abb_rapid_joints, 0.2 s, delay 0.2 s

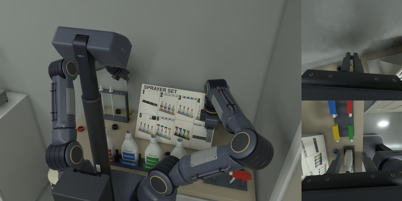R joints -68 -26 -54 113 -40 90 108, 299 -329 1137, 0 0 -100, -100 -4 0, 52. L joints -3 41 3 69 -14 34 -13, 711 168 1102, 60 -22 -77, -34 -94 0, 8. Torso joints 572. Base. Camera -577 -304 1891, 80 20 -57, 24 -97 -1
T_ROB_R: MoveAbsJ [-67.5,-26.3,-54.2,113.2,-40.2,89.9,107.5], vmax, fine, tool0;
T_ROB_R: g_MoveTo 52.1;
T_ROB_L: MoveAbsJ [-2.5,41.2,3.0,68.8,-14.1,33.7,-13.5], vmax, fine, tool0;
T_ROB_L: g_MoveTo 7.5;
Set_torso [571.6];
Set_base [0.0,0.0,0.0];

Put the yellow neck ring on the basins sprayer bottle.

T_ROB_L: MoveAbsJ [-2.1,42.1,2.8,70.1,-14.2,31.6,-13.5], vmax, fine, tool0;
T_ROB_L: g_MoveTo 0.0;
Set_base [0.1,0.1,0.0];
